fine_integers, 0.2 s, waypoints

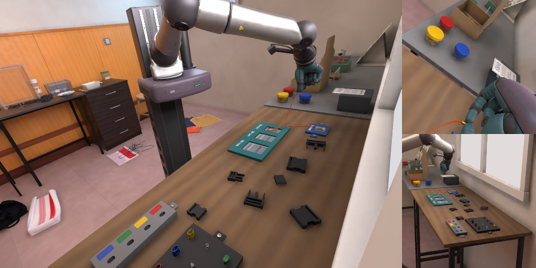R 454 370 143, 0 0 -100, -33 94 0, 0, tips 18 36 106, 19 52 108, 7 45 63, -10 42 56, -22 42 51. Base. Camera 927 -310 404, -80 39 -46, 50 86 -13
45420,37036,14316,5252,-30939,70,0,1785,3636,10586,1902,5238,10781,684,4476,6259,-996,4209,5608,-2169,4155,5110,0,0,0

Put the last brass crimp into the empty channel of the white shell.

49276,38107,8224,5292,-30932,83,39,1802,4227,10274,2012,4666,10452,684,4478,6250,-1045,4162,5657,-2102,4069,5178,2,-18,1
